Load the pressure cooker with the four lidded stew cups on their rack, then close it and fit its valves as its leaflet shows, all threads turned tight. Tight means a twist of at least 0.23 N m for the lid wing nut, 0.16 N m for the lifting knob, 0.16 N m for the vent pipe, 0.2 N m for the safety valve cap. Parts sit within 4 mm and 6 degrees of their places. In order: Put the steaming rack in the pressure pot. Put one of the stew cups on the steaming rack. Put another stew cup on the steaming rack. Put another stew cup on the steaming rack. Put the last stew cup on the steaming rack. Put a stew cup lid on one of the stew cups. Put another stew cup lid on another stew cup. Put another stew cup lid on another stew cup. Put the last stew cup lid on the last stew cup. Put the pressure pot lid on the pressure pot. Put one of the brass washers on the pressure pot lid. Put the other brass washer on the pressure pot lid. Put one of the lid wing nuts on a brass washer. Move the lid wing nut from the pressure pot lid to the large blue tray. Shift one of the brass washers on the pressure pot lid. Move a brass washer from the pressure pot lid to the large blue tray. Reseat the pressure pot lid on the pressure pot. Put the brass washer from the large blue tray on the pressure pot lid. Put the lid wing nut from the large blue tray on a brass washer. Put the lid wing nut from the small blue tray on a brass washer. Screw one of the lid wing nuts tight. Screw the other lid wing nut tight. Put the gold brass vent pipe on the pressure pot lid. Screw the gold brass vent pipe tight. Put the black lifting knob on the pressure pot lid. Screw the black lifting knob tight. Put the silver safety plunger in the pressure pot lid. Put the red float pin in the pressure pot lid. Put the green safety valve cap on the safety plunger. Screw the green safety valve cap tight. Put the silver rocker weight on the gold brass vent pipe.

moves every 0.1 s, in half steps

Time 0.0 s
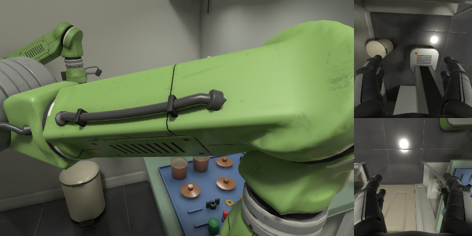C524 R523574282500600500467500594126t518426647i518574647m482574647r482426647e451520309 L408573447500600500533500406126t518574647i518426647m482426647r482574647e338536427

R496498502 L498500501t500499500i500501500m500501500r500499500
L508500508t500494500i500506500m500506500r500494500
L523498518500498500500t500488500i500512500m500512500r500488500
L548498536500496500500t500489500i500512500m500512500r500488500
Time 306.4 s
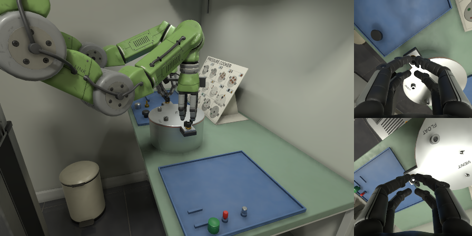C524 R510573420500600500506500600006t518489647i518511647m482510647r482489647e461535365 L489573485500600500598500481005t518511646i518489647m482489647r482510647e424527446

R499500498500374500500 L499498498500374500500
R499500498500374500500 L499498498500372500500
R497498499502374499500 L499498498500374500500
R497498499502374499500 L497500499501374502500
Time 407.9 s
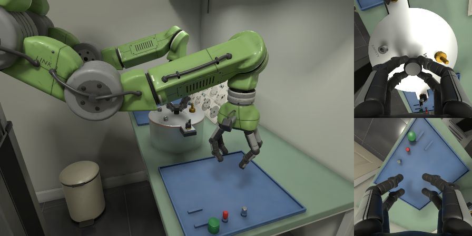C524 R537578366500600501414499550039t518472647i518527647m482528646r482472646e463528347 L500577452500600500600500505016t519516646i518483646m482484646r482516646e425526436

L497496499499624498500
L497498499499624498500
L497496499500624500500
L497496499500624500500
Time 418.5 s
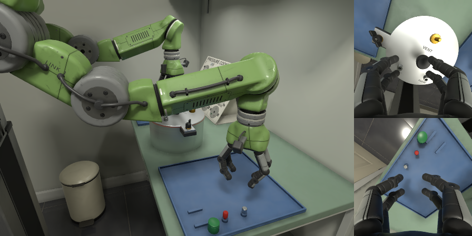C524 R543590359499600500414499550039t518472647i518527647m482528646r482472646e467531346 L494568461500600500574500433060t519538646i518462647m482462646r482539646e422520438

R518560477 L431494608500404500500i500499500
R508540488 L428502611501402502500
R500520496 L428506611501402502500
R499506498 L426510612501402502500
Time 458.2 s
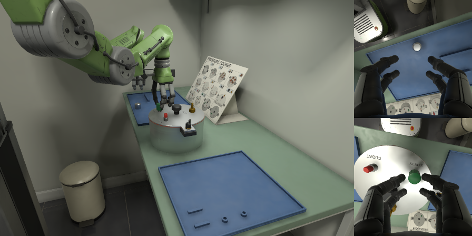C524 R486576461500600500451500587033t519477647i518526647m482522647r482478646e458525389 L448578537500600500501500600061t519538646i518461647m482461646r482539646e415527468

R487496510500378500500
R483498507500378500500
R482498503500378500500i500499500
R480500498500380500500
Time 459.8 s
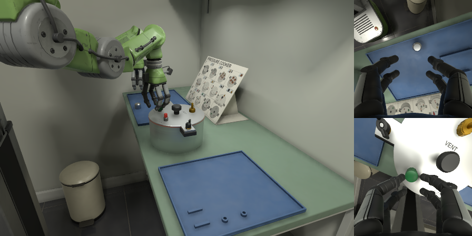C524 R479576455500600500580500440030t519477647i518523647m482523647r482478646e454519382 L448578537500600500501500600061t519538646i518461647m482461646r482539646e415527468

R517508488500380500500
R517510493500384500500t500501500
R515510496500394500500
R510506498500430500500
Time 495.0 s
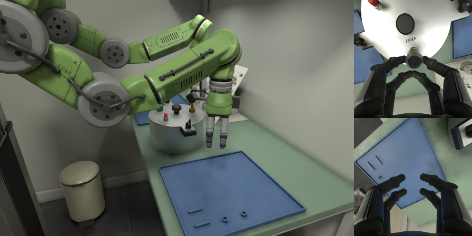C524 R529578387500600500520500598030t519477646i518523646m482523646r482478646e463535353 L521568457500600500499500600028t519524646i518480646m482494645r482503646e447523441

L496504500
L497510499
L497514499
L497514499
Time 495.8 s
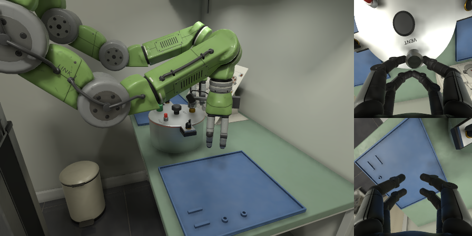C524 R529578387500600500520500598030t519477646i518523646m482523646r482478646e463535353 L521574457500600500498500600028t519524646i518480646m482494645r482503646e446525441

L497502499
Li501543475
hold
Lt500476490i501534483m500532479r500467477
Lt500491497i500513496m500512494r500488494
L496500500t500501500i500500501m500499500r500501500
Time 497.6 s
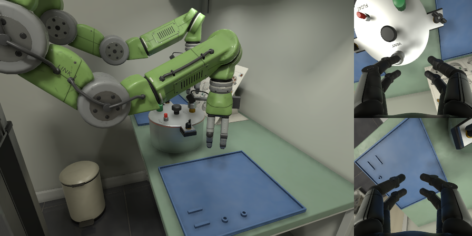C524 R529578387500600500520500598030t519477646i518523646m482523646r482478646e463535353 L514562472501600500498500600057t519538646i518464647m482465646r482535646e445521446

L441480627
L443484627
L449490615
L456494599
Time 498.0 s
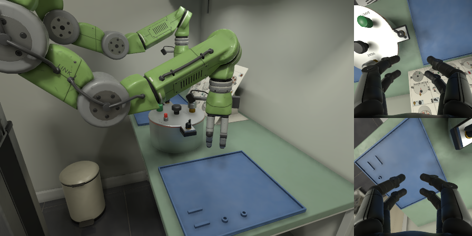C524 R529578388500600500520500598030t519477646i518523646m482523646r482478646e463535353 L504559498500600499499501600056t519537646i518464647m482464646r482536646e441518457

L466498573
L477498547
L487498521
L493498505
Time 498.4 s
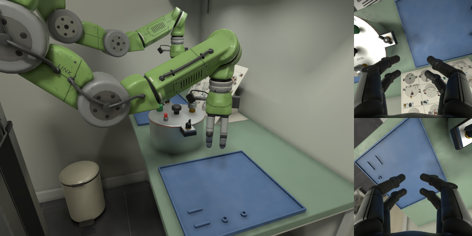C524 R529578388500600500520500598030t519477646i518523646m482523646r482478646e463535353 L501560507500600499499501600056t519537646i518464647m482464646r482536646e440517463

hold
hold
hold
hold
L498498496
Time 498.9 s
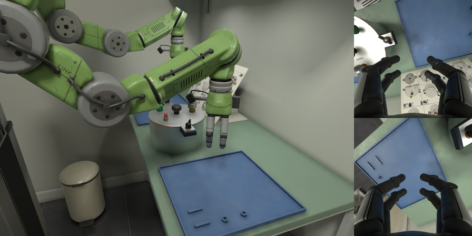C524 R529578388500600500520500598030t519477646i518523646m482523646r482478646e463535353 L500559507500600500498500600056t519537646i518464647m482464646r482536646e440517463

L500498496
hold
hold
hold
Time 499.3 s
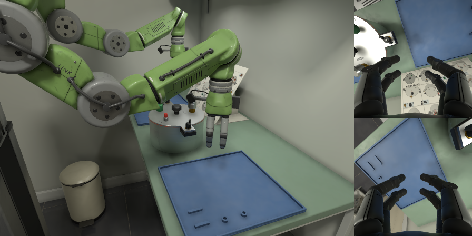C524 R529578388500600500520500598030t519477646i518523646m482523646r482478646e463535353 L501559506500600500498500600056t519537646i518464647m482464646r482536646e440517462

hold
hold
hold
hold
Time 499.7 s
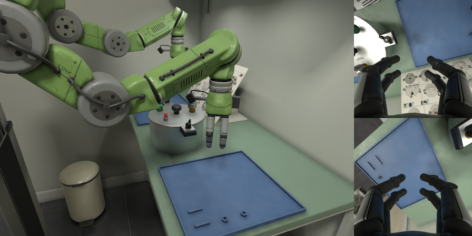C524 R529578388500600500520500598030t519477646i518523646m482523646r482478646e463535353 L501559506500600500498500600056t519537646i518464647m482464646r482536646e440517462

hold
hold
hold
hold
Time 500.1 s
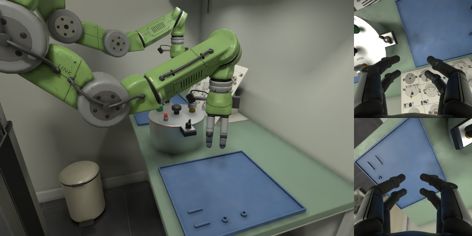C524 R529578388500600500520500598030t519477646i518523646m482523646r482478646e463535353 L501559506500600500498500600056t519537646i518464647m482464646r482536646e440517462

done
